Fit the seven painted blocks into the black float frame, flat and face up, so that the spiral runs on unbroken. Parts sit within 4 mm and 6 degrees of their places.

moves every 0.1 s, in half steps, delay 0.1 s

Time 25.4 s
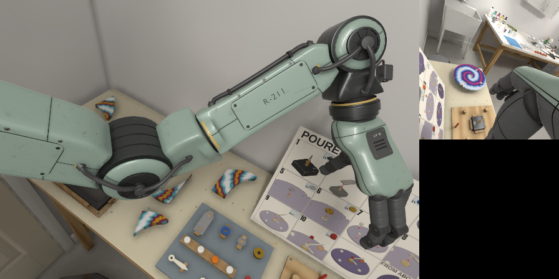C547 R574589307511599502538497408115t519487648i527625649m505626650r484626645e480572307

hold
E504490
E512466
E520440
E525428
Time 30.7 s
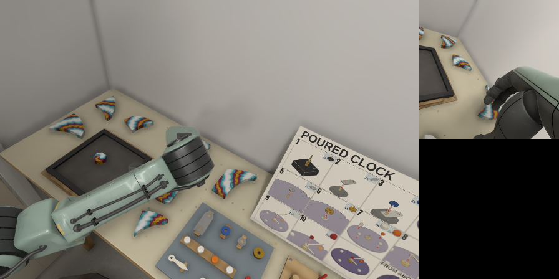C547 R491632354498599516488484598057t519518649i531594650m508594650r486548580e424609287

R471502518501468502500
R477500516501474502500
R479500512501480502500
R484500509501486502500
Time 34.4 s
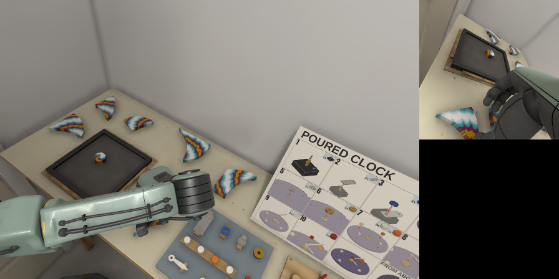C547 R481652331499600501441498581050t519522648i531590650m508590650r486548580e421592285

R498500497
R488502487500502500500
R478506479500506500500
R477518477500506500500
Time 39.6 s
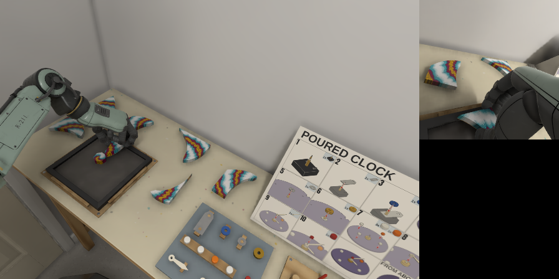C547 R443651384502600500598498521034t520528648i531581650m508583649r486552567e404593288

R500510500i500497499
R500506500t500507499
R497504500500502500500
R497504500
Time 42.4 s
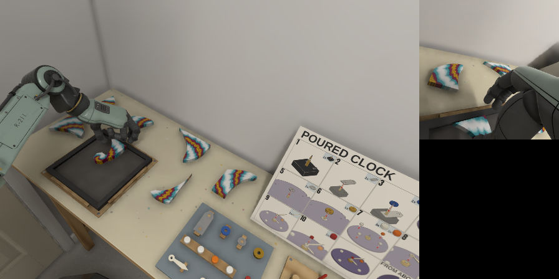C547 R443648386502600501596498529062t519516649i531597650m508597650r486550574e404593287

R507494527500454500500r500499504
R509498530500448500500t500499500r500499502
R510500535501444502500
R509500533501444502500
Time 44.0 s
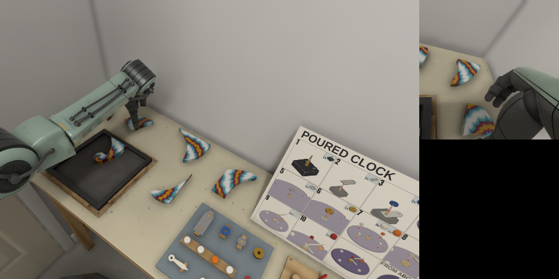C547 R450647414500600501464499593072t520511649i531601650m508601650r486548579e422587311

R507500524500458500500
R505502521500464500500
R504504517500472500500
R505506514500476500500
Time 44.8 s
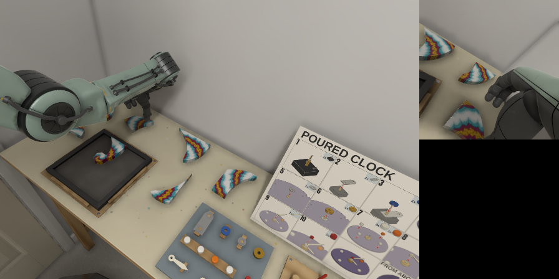C547 R452650422499600501428499569072t520511649i531601650m508601650r486548579e435573332

hold
hold
R489506488500502500500
R479512478500504500500
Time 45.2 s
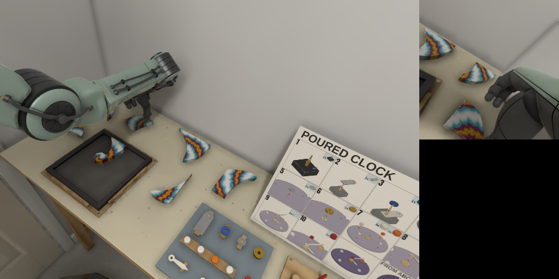C547 R452650422499600501428499570072t520511649i531601650m508601650r486548579e435573332

R480526480500506500500
R488536487
R495534493500502500500
R500524500t500502500i500497500m500498500
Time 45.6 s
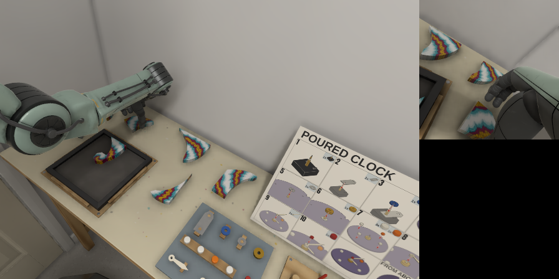C547 R449656417499600501430499572072t520511649i531601650m508601650r486548579e432577327

R501512502t500506500i500494500m500495500
Rt500509500i500491500m500492500
Rt500510500i500490500m500490500
Rt500511500i500490500m500489500
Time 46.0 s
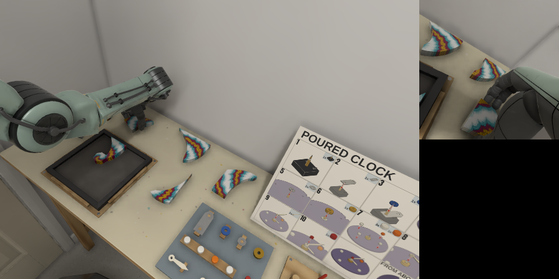C547 R449658418499600501431499572058t520517649i531594650m508595650r486548579e432576328

Rt500501500i499500500m500501500
Rt501505499i499499500m500502499r500501498
Rt501510499i499497500m500500499r500500496
R500498500t501509499m500497499
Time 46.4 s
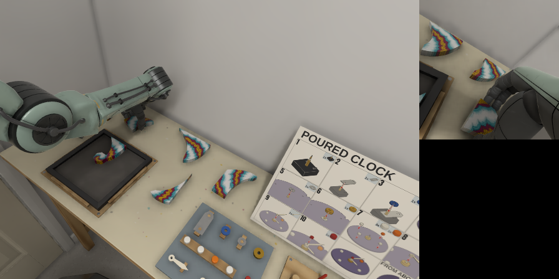C547 R449658418499600501431499572056t519518649i531594650m508593650r486549578e432576328

R499486498t501510499i499492499m500494499r500500497
R499472498500502500500r500500497
R494460492500510500500t501510499r500500497
R487456482500520500500r500501497
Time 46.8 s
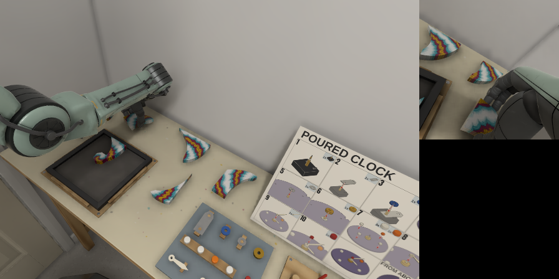C547 R449654418499600501432499573054t519519649i531593650m508592650r486548574e431577327

R480464475500530500500r500501497
R475476469500538500500
R470488462500546500500r500501497
R467496457500552500500
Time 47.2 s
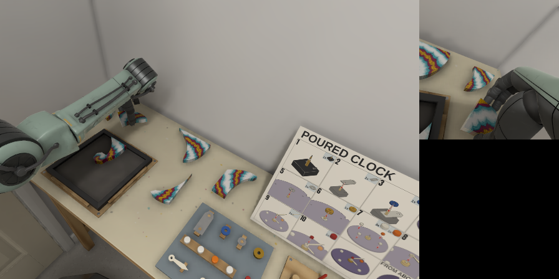C547 R444647411500600502452499588054t519519649i531593650m508591650r486549570e423585314

R466500456500556500500
R466500456500556500500r500502499
R467502457500552500500
R469502460500548500500
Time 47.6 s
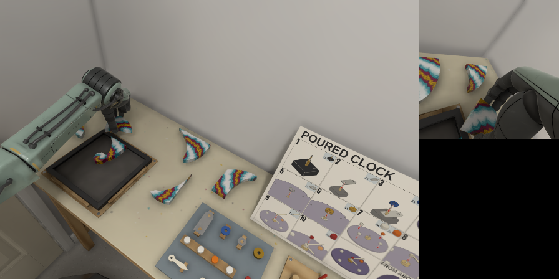C547 R437647402501600501493499600054t519519649i531593650m508591650r486551568e410592294

R473502465500544500500
R476502470500540500500
R480504472500534500500
R483506476500528500500
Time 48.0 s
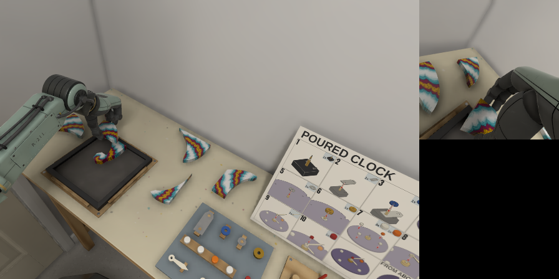C547 R431647394501600502526498597054t519519649i531593650m508591650r486552568e404593281

R484508482500524500500
R488508487500520500500
R492512489500512500500
R495516493498506501500
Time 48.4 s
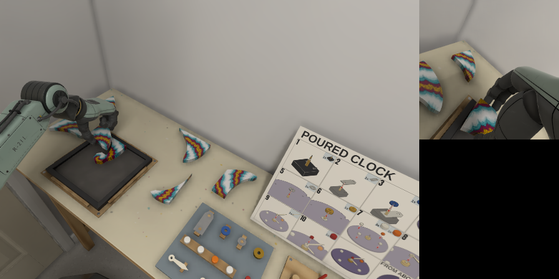C547 R428649390501600502542498591054t519519649i531593650m508591650r486552568e403593276

hold
hold
R500500500
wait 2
Rt501509499i500494499m500497500
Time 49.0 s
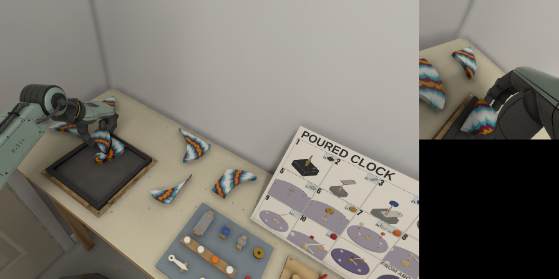C547 R428651389501600501543499590054t519519649i531593650m508591650r486552568e403593275

R500502500
R498508501500498500500t501508499
R500512500
R503510500500504500500
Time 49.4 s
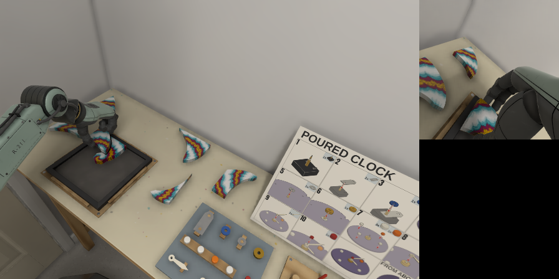C547 R428652390501600501542499591054t519518649i531593650m508592650r486552568e403593275

R504506499500506500500
R504504499502506499500
R503504498m500498499
R502506499500502500500
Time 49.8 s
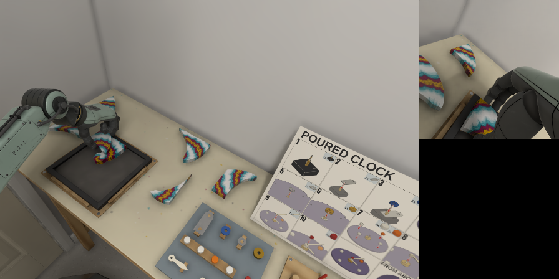C547 R429653389501600502546498589055t519518649i531593650m508591650r486552568e403593275

R500508500i499495500r500499500
R500506500
hold
hold
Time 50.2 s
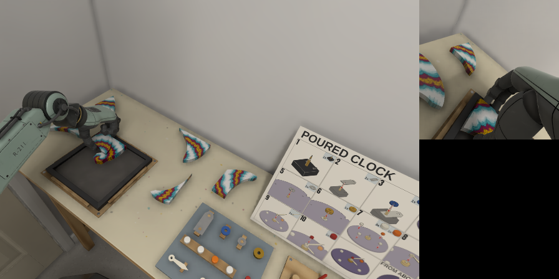C547 R429655389501600502547498588055t519519649i531593650m508592650r486551568e403593275

Rt501504500i500497500m500499500
Rt500499500i500499500m500499500
Ri500501500m500501500
hold
Rt500499500i500502500m500502500
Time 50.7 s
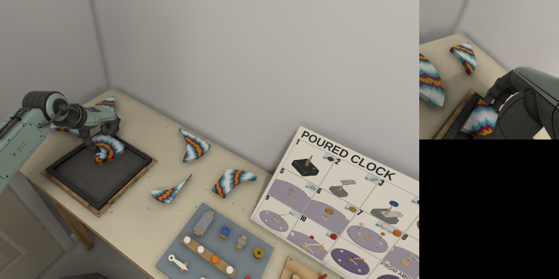C547 R429655389501600502547498588057t519517649i531593650m508592650r486551568e403593275

Ri500502500m500502500
Rt500495500i500506500m500505500r500500501
Ri500507500m500506500r500498506
Rt500497500i499507500r500497508
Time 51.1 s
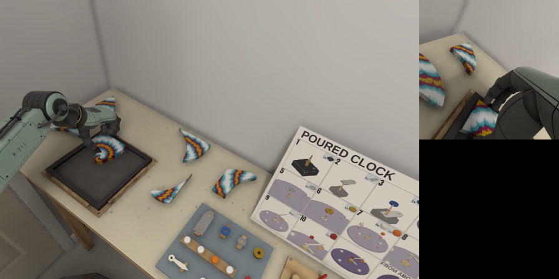C547 R429655389501600502547498588061t519515649i531596650m508595650r486551568e403593275

Rr500498508
Ri500499500r500500505
Rm500501500r500500503
Rr500500502
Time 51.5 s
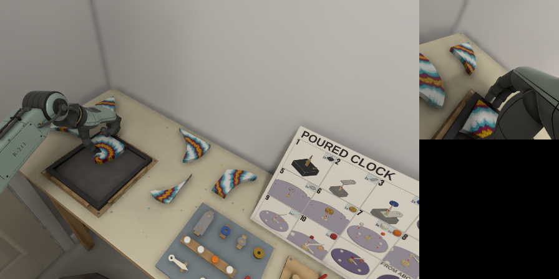C547 R429655389501600501547498588070t519512649i530602650m508599650r486548577e403593275

hold
Rr500500501
R500490500t500504500i500497500m500497500
R502470499500502500500t500507500i500493500m500493500
R508464494501510502500t500510500i500491500m500490500
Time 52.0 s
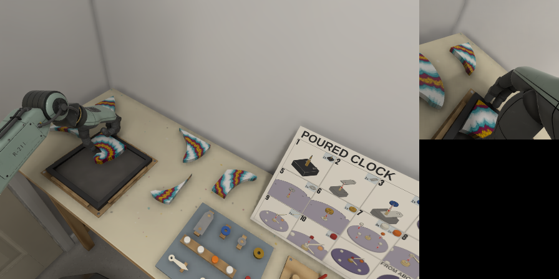C547 R429654389501600501547498588068t519513649i531600650m508599650r487548580e403593275

R517472486501520502500t500504500i500495500m500495500
R527482476501530502500t500503500i500495500m500496500
R532490470501540502500t500499500i500499500m500499500
R537496466501546502500t500504500i500497500m500498500r500500499
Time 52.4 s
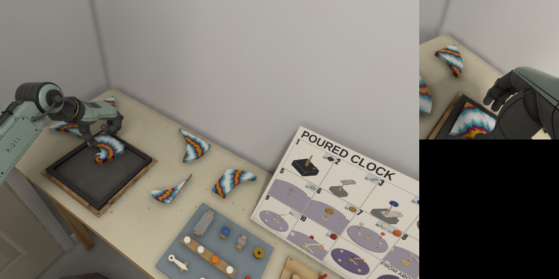C547 R432647386500600502559498581051t519520649i531591650m508591650r487548580e402593273

R543498460501552502500t500501500i500499500r500500501
R546500457501556502500i500499500r500500501
R546500457503558500500t500501500
R546500457503560500500
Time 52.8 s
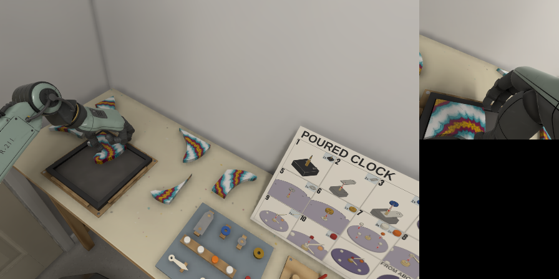C547 R441647378499600504585498552048t519522649i531589650m508589650r486548580e402593271

R547500456503560500500r500500499
R549500458503558500500
R549500458502558499500
R547500456502558499500
